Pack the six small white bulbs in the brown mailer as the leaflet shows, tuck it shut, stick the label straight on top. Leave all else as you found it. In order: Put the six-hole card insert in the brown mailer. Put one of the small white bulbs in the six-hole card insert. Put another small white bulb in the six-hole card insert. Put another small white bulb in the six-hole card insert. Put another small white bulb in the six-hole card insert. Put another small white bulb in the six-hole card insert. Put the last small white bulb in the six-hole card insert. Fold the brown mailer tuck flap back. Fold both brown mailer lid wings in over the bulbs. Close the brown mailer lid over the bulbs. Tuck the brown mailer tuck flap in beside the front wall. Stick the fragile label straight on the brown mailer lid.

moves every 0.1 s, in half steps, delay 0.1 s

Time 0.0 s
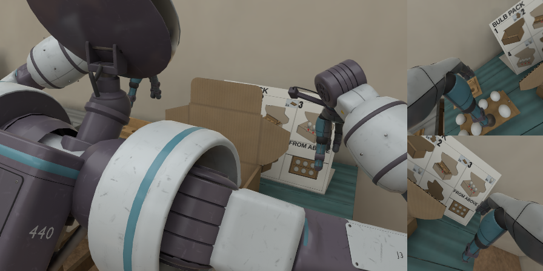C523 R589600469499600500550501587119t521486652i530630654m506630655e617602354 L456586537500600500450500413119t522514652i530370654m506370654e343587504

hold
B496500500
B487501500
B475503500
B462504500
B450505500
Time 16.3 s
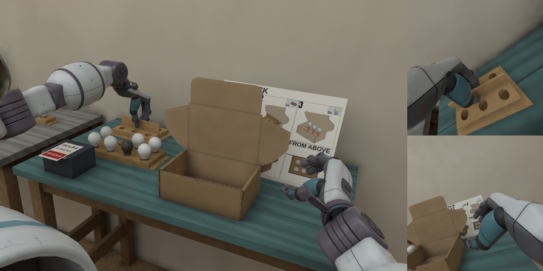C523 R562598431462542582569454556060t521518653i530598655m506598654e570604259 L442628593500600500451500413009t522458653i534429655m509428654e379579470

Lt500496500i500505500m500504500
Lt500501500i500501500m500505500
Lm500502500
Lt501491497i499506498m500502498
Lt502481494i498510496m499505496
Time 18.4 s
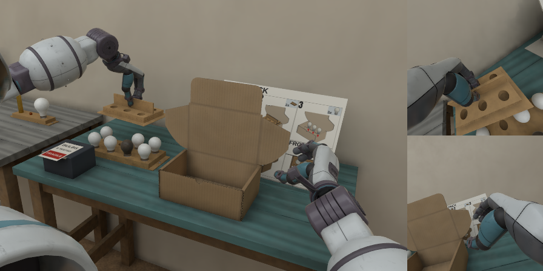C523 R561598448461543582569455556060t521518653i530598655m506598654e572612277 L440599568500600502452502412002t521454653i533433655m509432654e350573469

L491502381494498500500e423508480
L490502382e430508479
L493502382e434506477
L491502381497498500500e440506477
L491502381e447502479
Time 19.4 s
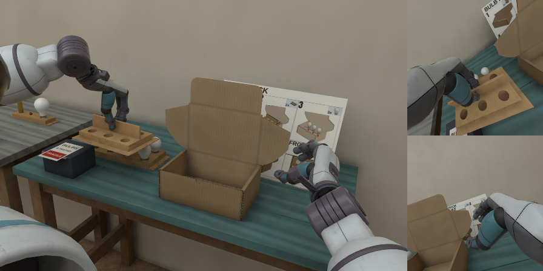C523 R561598447461542582569455556060t521518653i530598655m506598654e572612277 L438599508500600501455501411001t521454653i533433655m509432654e318575459

L589502423e574500531
R501502501 L603502440e595500536
L610500453499498501500e609498536
L610500456499498501500e614498532
L611500454e614498527
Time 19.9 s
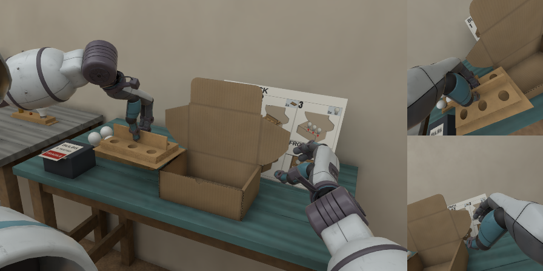C523 R561598448461542582569455556060t521518653i530598655m506598654e572613277 L462600491500600500456500410002t521454653i533433655m509432654e336575466

L611498457e613494520
L610500456500498500500e613494514
L610500456e616494508
L610500456e616494503
L610500456e613492497
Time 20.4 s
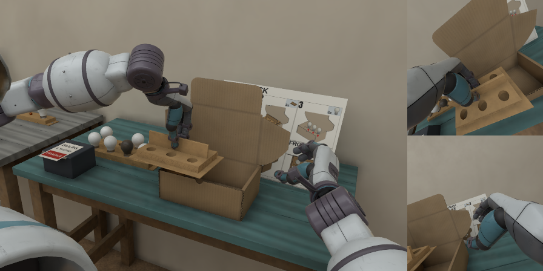C523 R561598448461542582569455556060t521518653i530598655m506598654e572613277 L491600480500600500457499410002t521454653i533433655m509432654e366574471

L596500461501498499500e601492492
L574500471501498499500e578496492
L547498483e547496494
hold
hold
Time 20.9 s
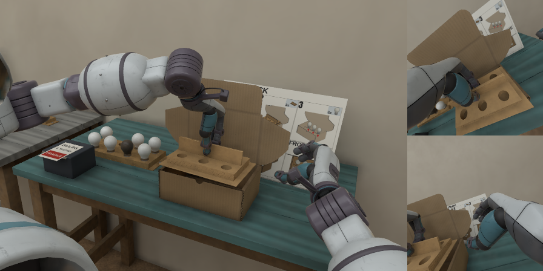C523 R561598448461542582569455556060t521518653i530598655m506598654e572613277 L510600472499600500458500409002t521454653i533433655m509432654e389572469

L497500500
hold
L501504507501498499500
L504512521501496499500
L505518528501494499500
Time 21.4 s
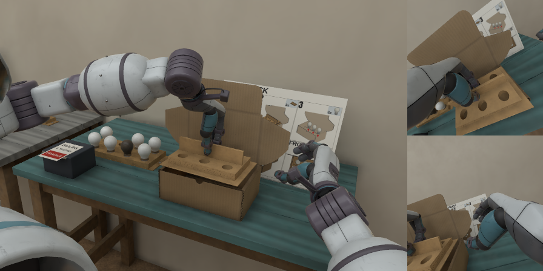C523 R561598447461542582569455556060t521518653i530598655m506598654e572613277 L510600473500600501459501409001t521454653i533433655m509432654e389572469

L505522526500494497500
L503522514
L500522506501498499500
L500522503
L500528500
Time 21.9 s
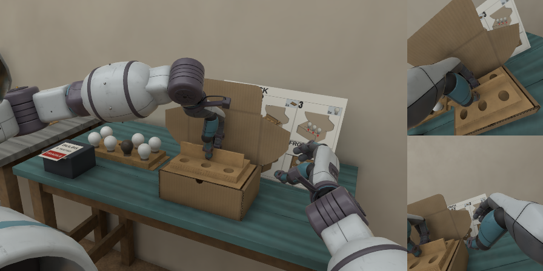C523 R561598448461542582569455556060t521518653i530598655m506598654e572613277 L511606478502600501462502407001t521454653i533433655m509432654e389576469

L500538500
L500550500e492520500
L500558500
L500560500
L500554500
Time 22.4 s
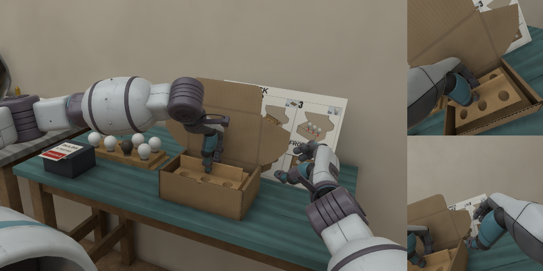C523 R561598448461542582569455556060t521518653i530598655m506598654e572613277 L511618478502600501462502407001t521454653i533433655m509432654e388581469

L501544501
L501532501
L500524500
L499516499
hold
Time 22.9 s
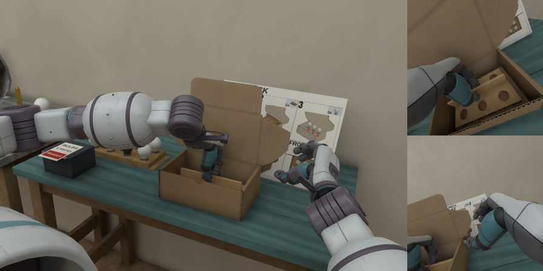C523 R561598448461542582569455556060t521518653i530598655m506598654e572613277 L511627478502600501462502407002t521454653i533433655m509432654e387587468

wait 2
Lt503484495i499509497m499507497
Lt501494498i500503499m500503499
Lt500501500i499500500m500499500
Li499499500
Lm500499500
Lt500501500i500499500m500499500
Lt500503500i500497500m500497500
Lt500507500i500493499m500492500
Lt500510500i500487500m500490500
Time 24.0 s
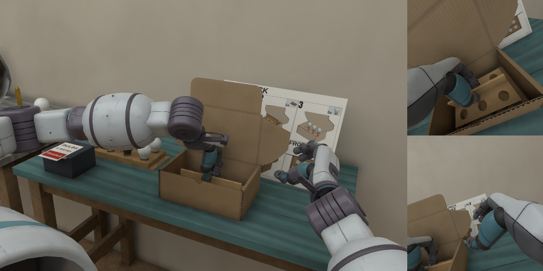C523 R561598448461542582569455556060t521518653i530598655m506598654e572613277 L511628478502600501462502407007t521457653i533430655m509429654e387588468

Lt500511500i501487500m500489500
Lt500511500i501487500m500489500
Lm500491500
Li500495500
hold
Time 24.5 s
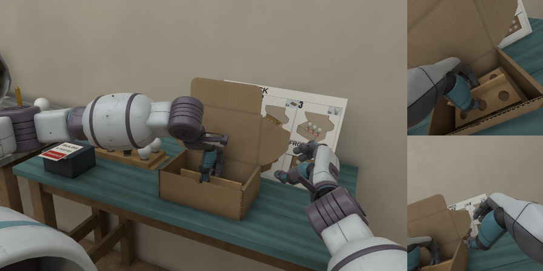C523 R561598448461542582569455556060t521518653i530598655m506598654e572613277 L511628478502600501462502407039t521472653i534413654m509413654e387588468

L500496500e499490501
L500476500e500480503
L499450499e503472503
L495424489e506466503
L486412483500502500500e494454506
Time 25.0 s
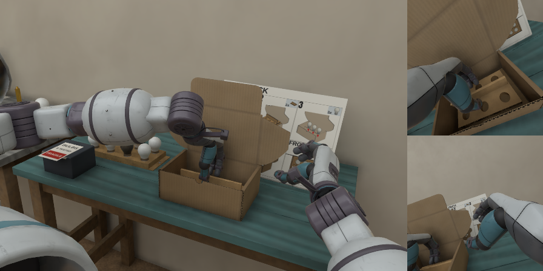C523 R561598448461542582569455556060t521518653i530598655m506598654e572613277 L511623478502600501462502407043t521474653i534411655m509411654e387585469

L461418493504508499500
L430436514509516497500
L406466537510522496500
L398488553511526495500e360504501
L394502560511528495500e350508491
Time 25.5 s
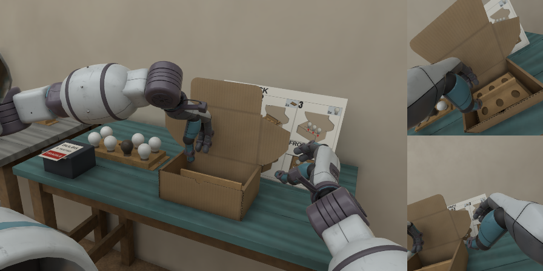C523 R561598447461542582569455556060t521518653i530598655m506598654e572613277 L499605479504600507453508412043t521474653i534411655m509411654e373577470

L395502558511528495500e349510481
L395502558511528495500e352512473
L395502558511528495500e355508464
L394504560511528495500e365506457
L397500563513528493500e370502450
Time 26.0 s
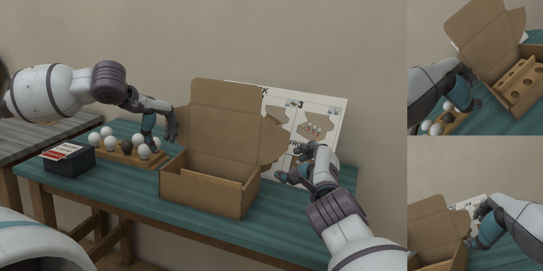C523 R561598447461542582569455556060t521518653i530598655m506598654e572613277 L472605494511598516434519428043t521474653i534411655m509411654e336579465

L399504568513530493500e384502448
L404502573513530493500e398496448
L408502580513528493500e416492453
L413504583513528493500
L419502589513528493500
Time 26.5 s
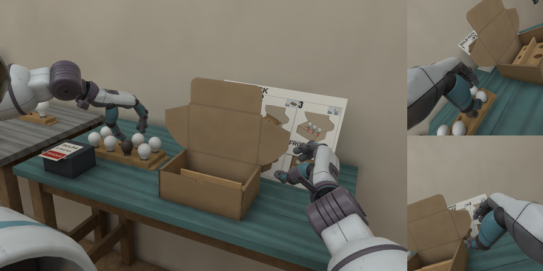C523 R561598447461542582569455556060t521518653i530598655m506598654e572613277 L448605512521595524419530450043t521474653i534411655m509411654e307579453

L420504590511528495500
L423512587511528495500
L432522579511524495500
L455538554507516496500
L478546526504508499500e496512496
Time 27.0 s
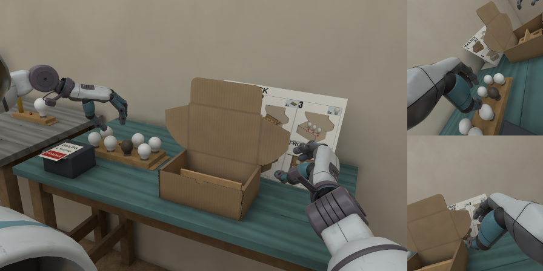C523 R561598448461542582569455556060t521518653i530598655m506598654e572613277 L428607534532591527411539475043t521474653i534411655m509411654e299581447

L496534507
L499510501
L501500499500500500500
hold
hold
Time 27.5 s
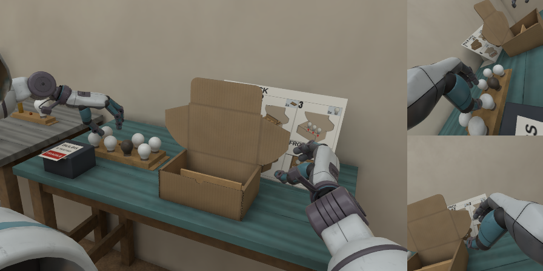C523 R561598448461542582569455556060t521518653i530598655m506598654e572613277 L425613537534590528411540479043t521474653i534411655m509411654e299583446

L499516501t500502500i500498500m500498500
L497534500
L497546500i500498500
L499544501
L500538500
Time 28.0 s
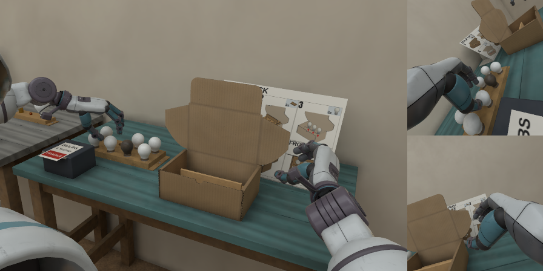C523 R561598448461542582569455556060t521518653i530598655m506598654e572613277 L425619537534590528411540479046t521475653i534409655m509409654e298585446

L500532500
L500520500
hold
hold
hold
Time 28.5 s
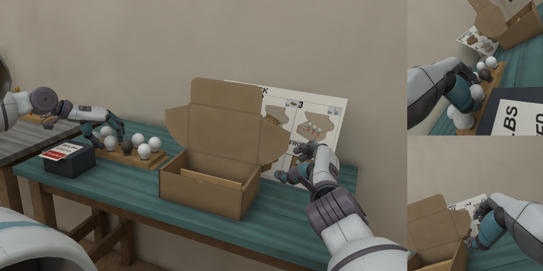C523 R561598448461542582569455556060t521518653i530598655m506598654e572613277 L425626537534590528411540479047t521475653i534408655m509409654e298587446

Lt501497500i500504500m500503500
Lt501495500i500505500m500504500
Li500505500m500504500
Lt500496500i500505500m500504500
Lt500502500i500501500m500504500
Lm500504500
Lt500498500i500502500m499500500
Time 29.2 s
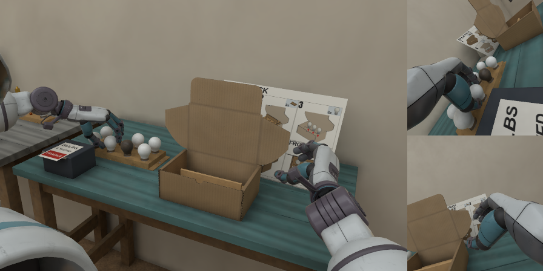C523 R561598448461542582569455556060t521518653i530598655m506598654e572613277 L425626537534590528411540479038t521472653i534413655m509414654e298587446

Lt501492499i499504499m500500499
Lt501491499
Li499504499m500502500
Lt500492499i500505499m500503500
hold
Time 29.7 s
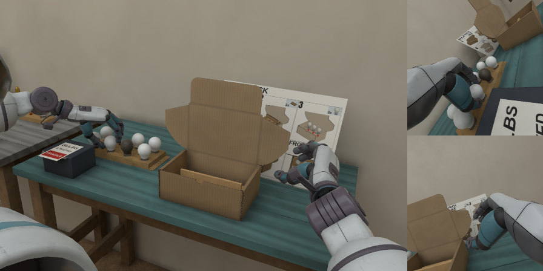C523 R561598448461542582569455556060t521518653i530598655m506598654e572613277 L425626537534590528411540479037t522471653i533414655m509414654e298587446

Lt500491499i500506499m500504499
Li499506499
Lt501491498
L500494500t502490498
L500482500i499506499
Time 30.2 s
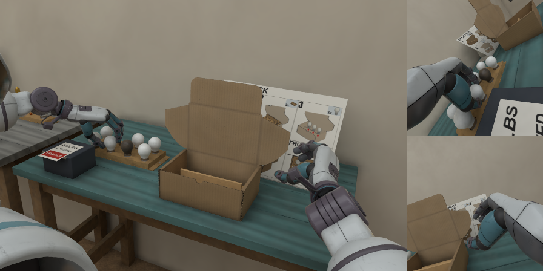C523 R561598448461542582569455556060t521518653i530598655m506598654e572613277 L425626537534590528411540479036t521471653i534415655m509415654e298587446

L500464500
L500448500m500504499
L501426499t501489498e500474503
L502404496e504468507
L515402478500504500500i499507499e503470506
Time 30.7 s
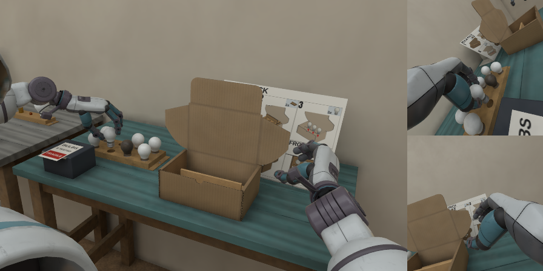C523 R561598448461542582569455556060t521518653i530598655m506598654e572613277 L425615537534590528411540479036t521471653i534415655m509415654e298584446

L534426446500510500500e501478504
L553456422500514500500t501488497m500505498
L560480409500516500500i499507498
L564496405499518501500
L566500404500518500500
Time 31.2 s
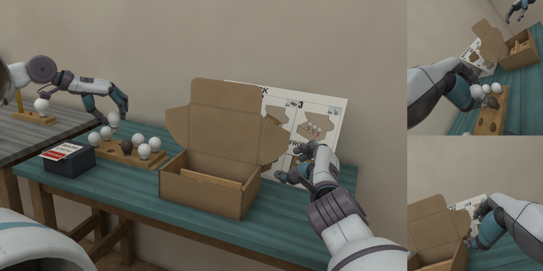C523 R561598448461542582569455556060t521518653i530598655m506598654e572613277 L435599523536590525409540487035t521471653i534415655m509415654e299579447

L571498407499518499500e522502515
L578498414499518499500e531502521
L587498423499520499500e549502531
L595502431499520501500e560510537
L602500442500518500500e577508543
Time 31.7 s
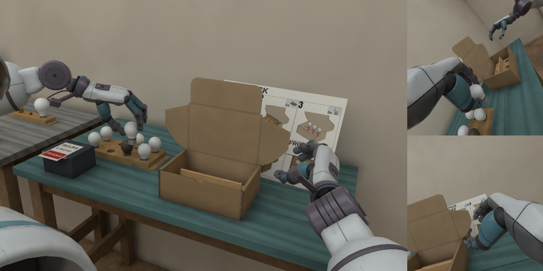C523 R561598447461542582569455556060t521518653i530598655m506598654e572613277 L454599500540590519408540501035t521471653i534415655m509416654e306580452

L606500449500518500500e585512543
L609498454499518499500e592510542
L611498460499518499500e595510539
L611500466500518500500e604510536
L614500472500518500500e611510532
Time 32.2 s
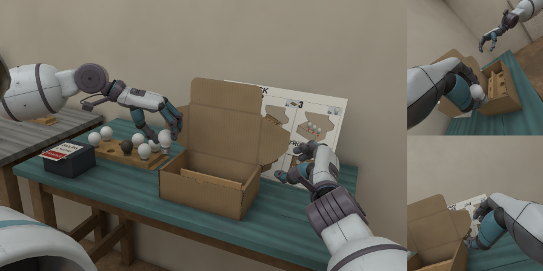C523 R561598448461542582569455556060t521518653i530598655m506598654e572613277 L481598486542590512410540516035t521471653i534415655m509416654e328582463

L615498479501516499500e611508527
L616500483501516499500e618508523
L616500483500516500500e620510516
L615500484500516500500e621510508
L604498487501514499500e610504503
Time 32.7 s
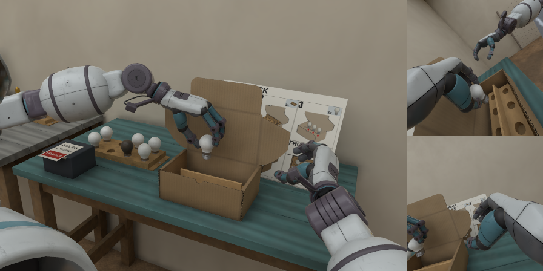C523 R561598448461542582569455556060t521518653i530598655m506598654e572613277 L511599480543590505413540530035t521471653i534415655m509416654e359585469

L581498489501512499500t502488498m499504499e585502499
L548498493501508499500
L520498498
hold
hold
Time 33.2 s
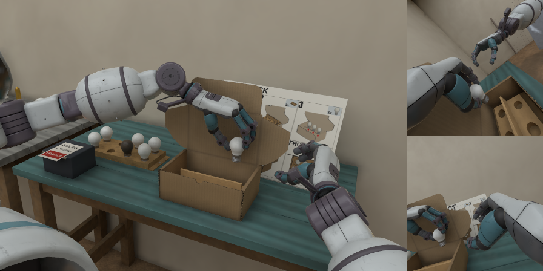C523 R561598448461542582569455556060t521518653i530598655m506598654e572613277 L529599478543590501416540538035t521471653i534415655m509416654e379585469

hold
L503526503
L506554506
L504578504e497540494
L501584501e493540493
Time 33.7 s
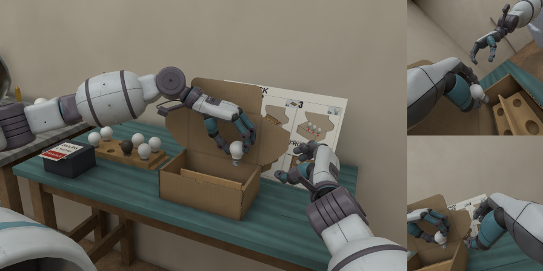C523 R561598447461542582569455556060t521518653i530598655m506598654e572613277 L529603478543590501416540538035t521471653i534415655m508416654e379588469

L500574500e493536493
L500558500e494530494
L500540500
L500532500
L500524500
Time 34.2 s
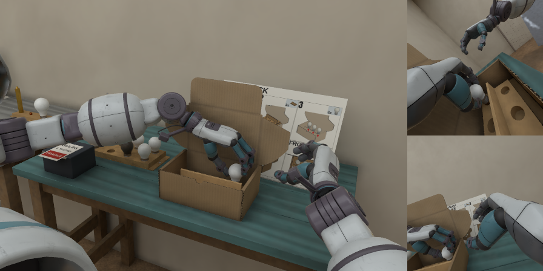C523 R561598448461542582569455556060t521518653i530598655m506598654e572613277 L530620478544590501416540538035t521471653i534415655m508416654e377597467

L500524500
L500516500
hold
hold
hold
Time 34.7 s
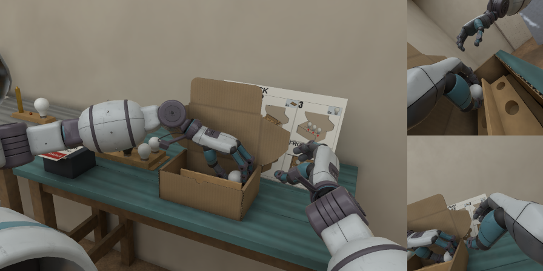C523 R561598448461542582569455556060t521518653i530598655m506598654e572613277 L530625479544590501416540538035t521471653i534415655m508416654e377600467

hold
Lt501491498i499505499m500503499
Lt500497500i500502500m500501500
Lt500501500i500499500m500499500
hold
Li500499500m500499500
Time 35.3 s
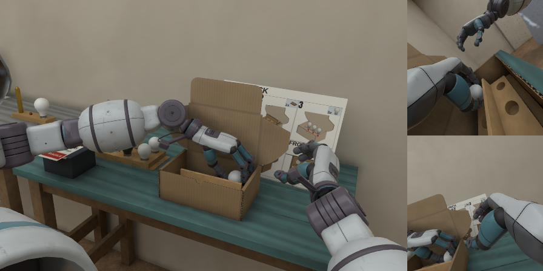C523 R561598448461542582569455556060t521518653i530598655m506598654e572613277 L530625478544590501416540538038t521473653i534414655m508415654e377600467

Lt500501500i500499500m500499500
Li500498500m500498500
Lt500502500
L500496500t500501500
L497478500t501500500i500499500m500499500
L494456500m500499500
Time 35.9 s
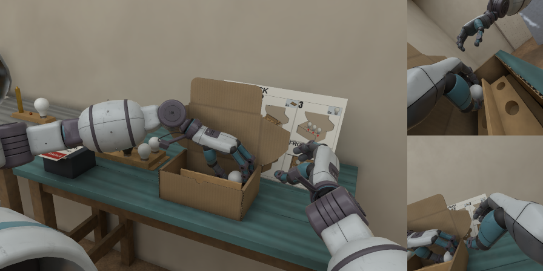C523 R561598448461542582569455556060t521518653i530598655m506598654e572613277 L530625479544590501416540538042t521474653i534412655m509412654e377599467

L489432500t500499500m500499500e491462508
L480422500e484454510
L462416509500498503500e469446511
L440424518501496507500
L419444533504492513500
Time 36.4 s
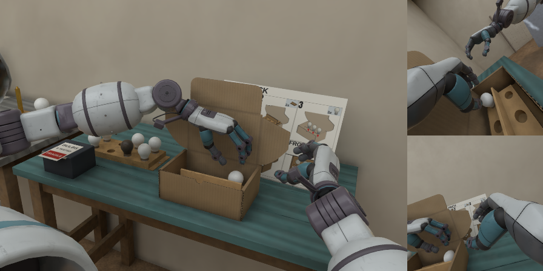C523 R561598448461542582569455556060t521518653i530598655m506598654e572613277 L525609479543590502416539537042t521473653i534411655m509411654e374590469

L404472542504490518500
L397490549505490520500e428460500
L396492550505490520500e428462497
L396492550505488520500e432462496
L398490547504488521500e438466493
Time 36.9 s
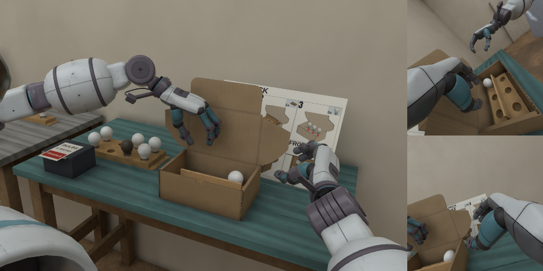C523 R561598448461542582569455556060t521518653i530598655m506598654e572612277 L500601490530595509408525531042t521473653i534411655m509411654e356579469

L400490549505490520500e442466492
L398490547505490520500
L397492549505490520500
L397490549504488521500e448474486
L398492550504488521500e454474486
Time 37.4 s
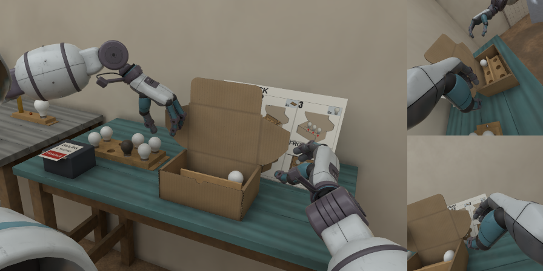C523 R561598448461542582569455556060t521518653i530598655m506598654e572613277 L473598502512598516403508523042t521473653i534411655m509411654e340572467

L404492553507488521500e461474488
L423502568508488526500e487476495
L453510584508484528500e527474508
L508522586505484528500e579476522
L553532585506486527500e614482527
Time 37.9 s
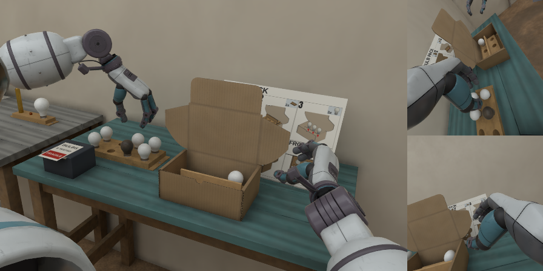C523 R561598447461542582569455556060t521518653i530598655m506598654e572613277 L450598519490597521401488511042t521473653i534411655m509411654e334566465

L580546575508490523500e630490526
L579552565508490517500e620496518
L553556541505494511500
L525550520
L507534507504500502500
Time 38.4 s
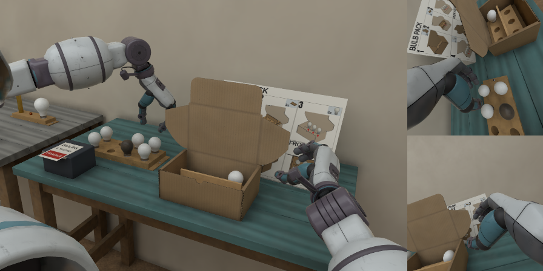C523 R562599448461542582569455556060t521518653i530598655m506598654e572613277 L464609537471593522405470501042t521473653i534411655m509411654e362564470

hold
L503502497
hold
L501504499t500501500i500498500m500498500
L501518501t500502500m500497500
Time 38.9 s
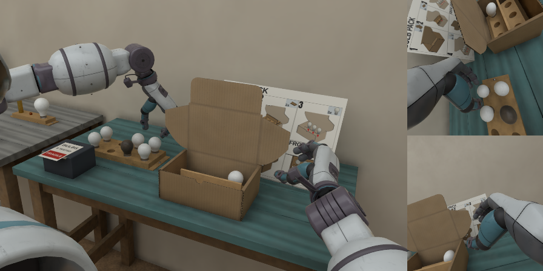C523 R561598448461542582569455556060t521518653i530598655m506598654e572613277 L465613538470592524405469501042t521473653i534411655m509411654e362566470

L504534502i500498500
L504544502
L504544502
L501540501e496516498
L500532500e497508500
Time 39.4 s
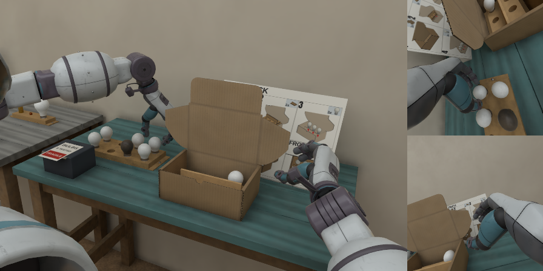C523 R561598448461542582569455556060t521518653i530598655m506598654e572613277 L466621538470592524405469501046t521475653i534409655m509408654e363570470

L500518500
hold
L500500500
hold
hold
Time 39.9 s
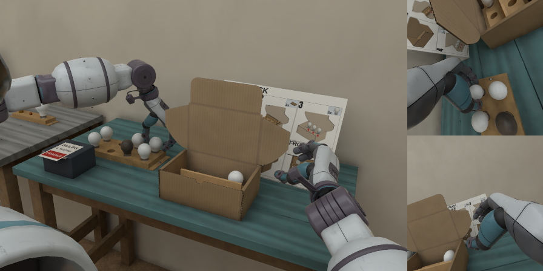C523 R561598448461542582569455556060t521518653i530598655m506598654e572613277 L466626538471593524405470501046t521475653i534409655m509408654e363572470

hold
Lt500496500i500505500m500503500
Lt500495500i500506500m500504500
Lt500495500i500506500m500504500
Lt500496500i500506500m500504500
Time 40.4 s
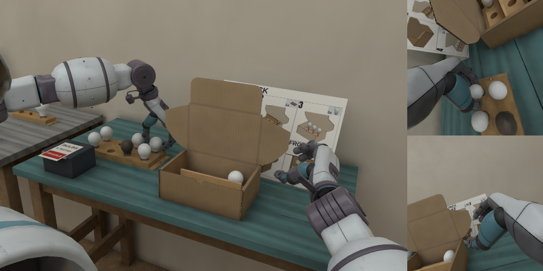C523 R561598448461542582569455556060t521518653i530598655m506598654e572613277 L465626538471593524405470501041t521472653i534412655m509411654e362572470

Lt500501500i500501499m500504500
Lm500504500
Lm501504500
Lt501496500i499502500m501500500
Lt501491499i499504500m500501499
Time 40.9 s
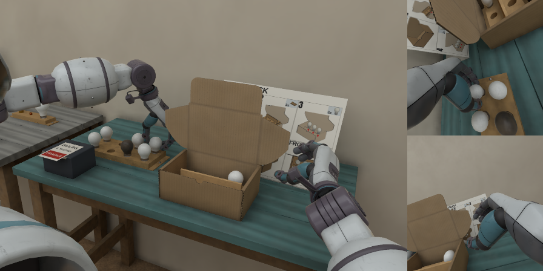C523 R561598448461542582569455556060t521518653i530598655m506598654e572613277 L465626538471593524405470501038t521474653i534414654m509416654e362572470

hold
Lt500492498m499503499
Lt500492498i499505499
hold
hold
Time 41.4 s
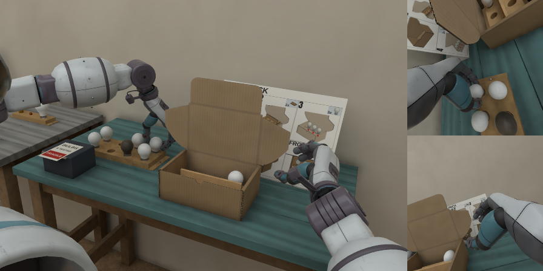C523 R561598448461542582569455556060t521518653i530598655m506598654e572613277 L465626538471593524405470501036t521471653i534414655m509415654e362572470

L500488500i500505499
L500474500
L500456500
L500444500
L499420499e504462499
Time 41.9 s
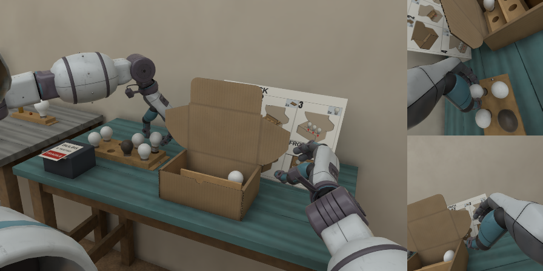C523 R561598448461542582569455556060t521518653i530598655m506598654e572613277 L466620538471593524405470501036t521471653i534414655m508415654e363570470

L495402491e501452499
L475404471500502500500t501492499i499506499m500504499e470456495
L455426447e437470491
L437452431500504500500t501491499e415486490
L428470419t501489498e406494485
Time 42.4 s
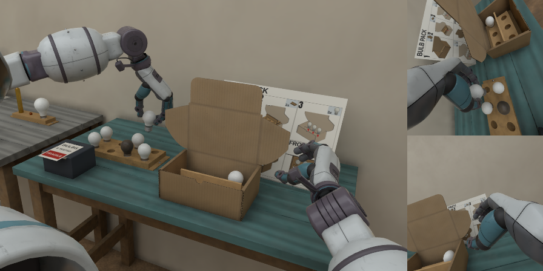C523 R561598447461542582569455556060t521518653i530598655m506598654e572612277 L460598531471592525405470502036t521471653i534415655m509416654e357560469

L427482412497506500500m500504499e404498481
L437484408497506500500e413498478
L478490408497508500500i499507498e451496486
L526496411499508501500
L574504432497506503500
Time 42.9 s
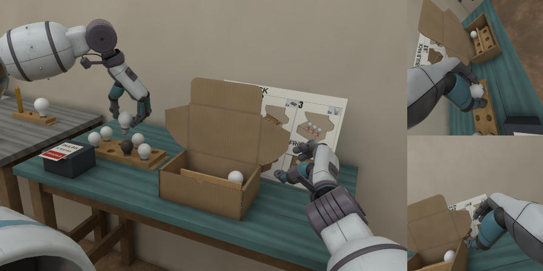C523 R561598447461542582569455556060t521518653i530598655m506598654e572612277 L447594508474593527405471507035t521471653i534415655m509416654e335559465

L601510456497506503500
L612514470497506500500e597494521
L612512473499506499500e599492516
L611508471e597494512
L611510471500506500500e599498508
